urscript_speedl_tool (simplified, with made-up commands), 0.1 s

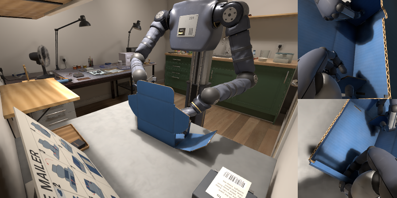R -13 396 689, -25 94 24, 67 35 -65, 0, tips 17 37 122, 16 59 123, 6 45 62, -10 43 56, -22 42 51. L 118 397 549, -20 94 -28, 97 14 -19, 13, tips 17 -27 107, 17 -67 108, 6 -44 74, -10 -40 65, -22 -40 58. Base. Camera 440, 0 39 92, 100 0 0

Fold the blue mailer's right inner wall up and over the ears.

right: speedl(in_tool([0.000, 0.000, 0.000, 0.00, 0.00, 0.00]), a=5)
right: rq_move(255)
right: set_thumb([0.000, 0.000, 0.000])
right: set_index([0.000, 0.000, 0.000])
right: set_middle([0.000, 0.000, 0.000])
right: set_ring([0.000, 0.000, 0.000])
right: set_little([0.000, 0.000, 0.000])
left: speedl(in_tool([-0.017, -0.011, -0.089, -0.02, 0.02, 0.01]), a=5)
left: rq_move(218)
left: set_thumb([0.000, 0.000, 0.000])
left: set_index([0.000, 0.000, 0.000])
left: set_middle([0.000, 0.000, 0.000])
left: set_ring([0.000, 0.000, 0.000])
left: set_little([0.000, 0.000, 0.000])
set_base([0.000, 0.000, 0.00])
